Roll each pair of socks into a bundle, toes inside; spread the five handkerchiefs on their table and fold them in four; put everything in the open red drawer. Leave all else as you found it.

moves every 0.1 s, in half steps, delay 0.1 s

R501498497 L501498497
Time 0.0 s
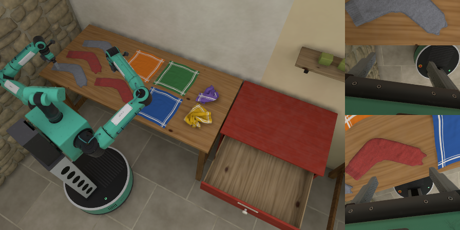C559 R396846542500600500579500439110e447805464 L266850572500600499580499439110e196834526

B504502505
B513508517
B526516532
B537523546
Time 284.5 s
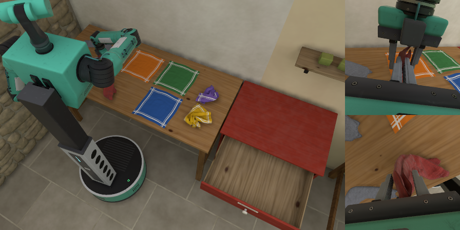C559 R362851583500600499565500424041e431758535 L356842579575516565565500424004e248814482

R503498496
R503496496502500499487
hold
R501498497500500500500
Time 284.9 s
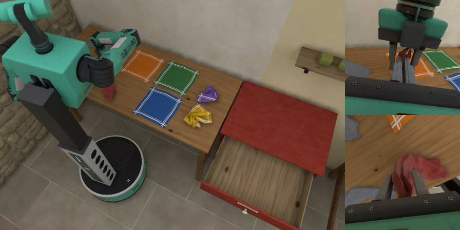C559 R362851583500600500565500424040e432758535 L356842579575516565565500424004e248814482

hold
hold
R501498497500500500486
hold
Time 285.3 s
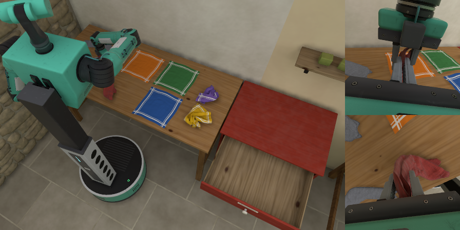C559 R362851583500600500565500424028e431758535 L356842579575516565565500424004e248814482

hold
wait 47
R501498497500500500493
R501498497500500500493
R501498497500500500495
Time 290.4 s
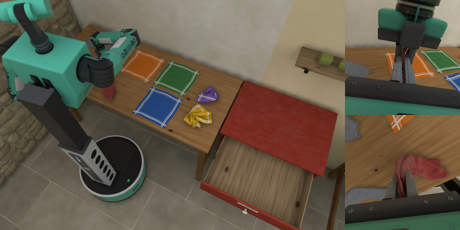C559 R362851583500600500565499424010e431758535 L356842579575516565565500424004e248814482

hold
hold
hold
R502498495500500500490
hold
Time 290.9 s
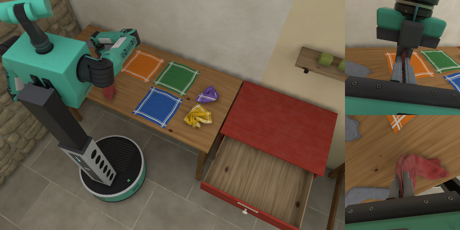C559 R361851584500600499565499424005e431758535 L357842578575516564565500424004e248814482

hold
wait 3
L500498500500500500513
hold
hold
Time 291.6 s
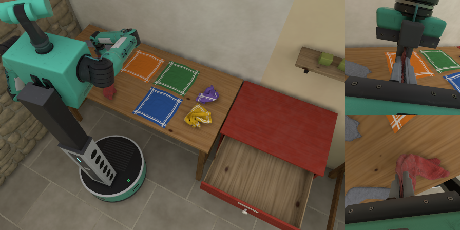C559 R361851583500600499565499424004e431758535 L357842579575516564565500424014e247814483

hold
L503498496500500500517
hold
hold
